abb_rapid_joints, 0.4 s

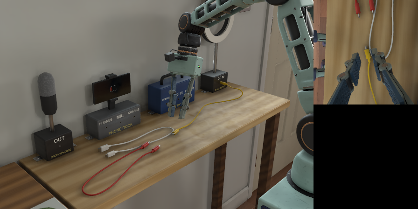R joints 9 22 2 97 19 70 -121, 487 33 78, -10 33 -94, 96 29 0, 26. Torso joints 248. Base. Camera -254 838 575, 66 -64 -40, -70 -72 -1
MoveAbsJ [9.0,22.2,2.5,97.4,18.8,69.8,-121.3], vmax, fine, tool0;
g_MoveTo 25.9;
Set_torso [248.3];
Set_base [0.0,0.0,0.0];

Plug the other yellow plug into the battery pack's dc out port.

MoveAbsJ [11.0,20.8,3.5,104.6,22.3,60.3,-127.2], vmax, fine, tool0;
g_MoveTo 19.9;
